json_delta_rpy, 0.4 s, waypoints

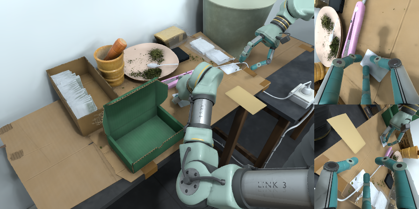R 528 -173 87, 11 74 -67, 91 20 37, 47, tips 0 -32 146, 27 16 146, -27 16 147. L 609 76 19, 58 -24 -78, -69 -65 -31, 23, tips 0 17 145, 18 -11 146, -16 -11 146. Base. Camera 179 539 619, 54 -43 -72, -64 -77 -2

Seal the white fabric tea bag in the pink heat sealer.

{"right": {"position": {"x": 0.2, "y": -0.1, "z": -0.1}, "thumb": {"thumb_x": 0.0, "thumb_y": 0.4, "thumb_z": 0.0}, "index": {"index_x": -0.7, "index_y": -0.6, "index_z": -0.1}, "middle": {"middle_x": 0.3, "middle_y": -0.3, "middle_z": -0.1}}, "left": {"position": {"x": -47.9, "y": 4.6, "z": -4.2}, "rotation": {"roll": 0.4, "pitch": 0.6, "yaw": -1.1}, "grip": 0.21, "thumb": {"thumb_x": 0.0, "thumb_y": 8.7, "thumb_z": 3.2}, "index": {"index_x": -0.6, "index_y": -0.1, "index_z": -0.1}, "middle": {"middle_x": -3.7, "middle_y": 1.3, "middle_z": 0.6}}, "base": {"forward": -0.3, "left": -0.2, "turn_left": 0.0}}
